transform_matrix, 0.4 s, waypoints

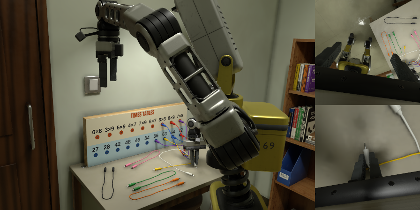R 76 -533 21, -6 16 -99, 93 37 0, 10. L 401 -42 523, 0 0 -100, 0 -100 0, 110. Base. Camera 176 805 668, 8 -97 -25, -100 -9 3
right matrix: -0.368 0.928 -0.064 0.076 0.915 0.373 0.156 -0.533 0.168 -0.001 -0.986 0.021; gripper: 0.010
left matrix: 1.000 0.001 0.000 0.401 0.001 -1.000 0.000 -0.042 0.000 0.000 -1.000 0.523; gripper: 0.110
base: 0.000 0.000 0.000

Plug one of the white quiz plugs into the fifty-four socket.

right matrix: -0.312 0.949 -0.055 0.082 0.935 0.316 0.159 -0.534 0.168 -0.001 -0.986 0.045; gripper: 0.000
